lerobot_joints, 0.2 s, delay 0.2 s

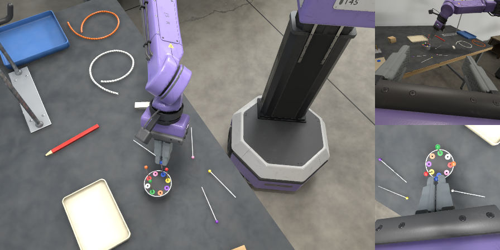R joints 130 80 40 96 67 70 8, 539 -496 113, 35 -6 -93, -18 -98 -1, 6. L joints 123 37 38 98 63 -62 69, 520 26 274, 0 -100 -7, -100 0 -1, 94. Torso joints 776. Camera 845 -414 785, -51 -4 -86, -10 100 1
{"right_j1.pos": 129.9, "right_j2.pos": 79.6, "right_j3.pos": 39.9, "right_j4.pos": 96.1, "right_j5.pos": 67.0, "right_j6.pos": 70.1, "right_j7.pos": 7.6, "right_grip.pos": 6, "left_j1.pos": 122.9, "left_j2.pos": 37.3, "left_j3.pos": 37.5, "left_j4.pos": 98.4, "left_j5.pos": 62.8, "left_j6.pos": -62.0, "left_j7.pos": 68.8, "left_grip.pos": 100, "t1.pos": 776.4}

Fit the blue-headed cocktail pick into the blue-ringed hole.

{"right_j1.pos": 129.0, "right_j2.pos": 79.4, "right_j3.pos": 39.6, "right_j4.pos": 96.0, "right_j5.pos": 67.3, "right_j6.pos": 68.7, "right_j7.pos": 8.3, "right_grip.pos": 0, "left_j1.pos": 122.9, "left_j2.pos": 37.3, "left_j3.pos": 37.6, "left_j4.pos": 98.3, "left_j5.pos": 62.8, "left_j6.pos": -62.0, "left_j7.pos": 68.9, "left_grip.pos": 100, "t1.pos": 776.4}
